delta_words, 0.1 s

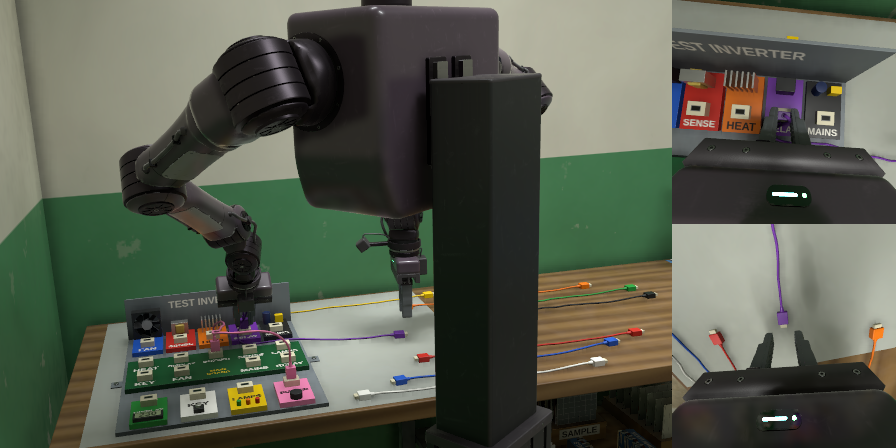R 124 539 1484, 0 100 0, -6 0 100, 30. L -222 548 1491, -12 85 52, 98 1 21, 17. Base. Camera 1442, -1 23 97, 100 5 0

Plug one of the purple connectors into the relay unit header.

R down 5 tipaway 0 L right 1 down 1 tipaway 0 close 17 B500500500
